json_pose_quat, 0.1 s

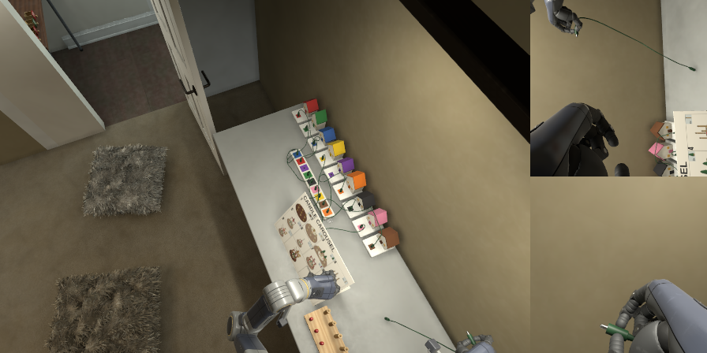R 613 -73 520, 52 7 -85, 81 -34 47, 1, tips 18 35 106, 19 56 108, 6 45 63, -10 44 56, -22 42 51. L 422 331 497, 55 32 -77, -50 87 0, 12, tips 17 -28 107, 17 -66 108, 6 -43 75, -10 -40 66, -21 -39 59. Base. Camera 184 288 1607, 27 35 -89, 75 -66 -3
{"right": {"position": [0.613, -0.073, 0.520], "rotation": [0.129, 0.782, 0.559, 0.244], "gripper": 0.001, "thumb": [0.018, 0.035, 0.106], "index": [0.019, 0.056, 0.108], "middle": [0.006, 0.045, 0.063], "ring": [-0.010, 0.044, 0.056], "little": [-0.022, 0.042, 0.051]}, "left": {"position": [0.422, 0.331, 0.497], "rotation": [0.329, -0.243, 0.908, 0.089], "gripper": 0.012, "thumb": [0.017, -0.028, 0.107], "index": [0.017, -0.066, 0.108], "middle": [0.006, -0.043, 0.075], "ring": [-0.010, -0.040, 0.066], "little": [-0.021, -0.039, 0.059]}, "base": [0.000, 0.000, 0.000]}

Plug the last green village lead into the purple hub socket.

{"right": {"position": [0.619, -0.093, 0.580], "rotation": [0.191, 0.747, 0.577, 0.268], "gripper": 0.000, "thumb": [0.019, 0.040, 0.104], "index": [0.020, 0.051, 0.106], "little": [-0.022, 0.042, 0.052]}, "left": {"position": [0.421, 0.331, 0.497], "gripper": 0.011, "middle": [0.006, -0.044, 0.075]}}
